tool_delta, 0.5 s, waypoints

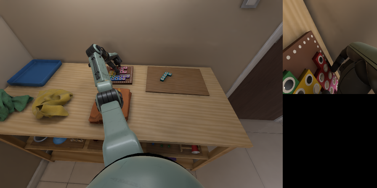R -169 561 758, 51 86 1, 0 0 100, 31, tips 19 22 136, 21 90 137, 8 54 76, -14 52 68. Base. Camera 586, 0 75 66, 100 0 0

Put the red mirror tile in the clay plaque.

R495500490501500500501t501499500i500502501m500499503r500499502 B500500501
